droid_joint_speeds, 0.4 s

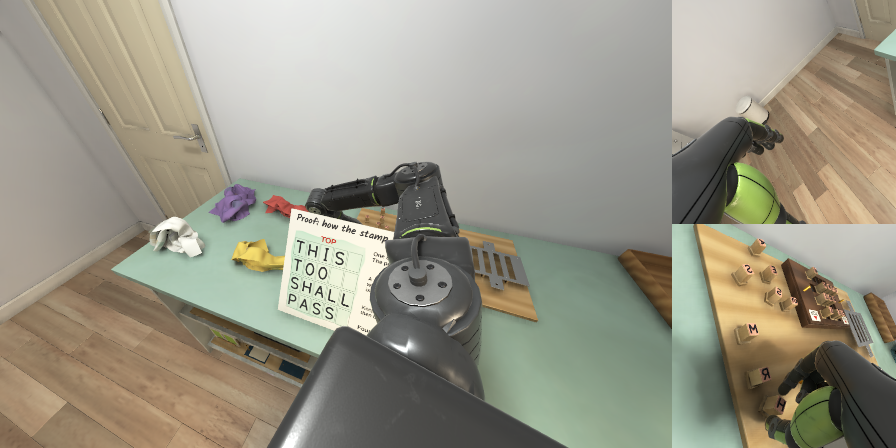R joints 70 79 -96 83 70 -98 134, 296 -591 42, -15 12 -98, -64 -77 0, 13, tips 15 27 124, 15 67 126, 7 43 74, -10 40 66, -21 39 60. L joints 90 52 -56 100 69 -97 40, 525 267 374, 0 0 -100, -100 0 0, 96, tips 15 12 123, 21 -106 124, 4 -106 125, -13 -107 122, -28 -104 102. Torso joints 457. Base. Head -60 40. Camera 65 -75 616, 38 -66 -65, -87 -50 0

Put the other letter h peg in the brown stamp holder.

[0.00, 0.00, 0.00, 0.00, 0.00, 0.00, 0.00, 0.96, 0.000, 0.013, 0.000, 0.000, -0.018, 0.000, 0.000, 0.000, 0.000, 0.000, 0.000, 0.000, 0.000, 0.000, 0.000, 0.00, 0.00, 0.00, 0.00, 0.00, 0.00, 0.00, 0.00, 0.000, 0.000, 0.000, 0.000, 0.000, 0.000, 0.000, 0.000, 0.000, 0.000, 0.000, 0.000, 0.000, 0.000, 0.000, 0.000, 0.000, 0.000, 0.000, 0.00, 0.00]
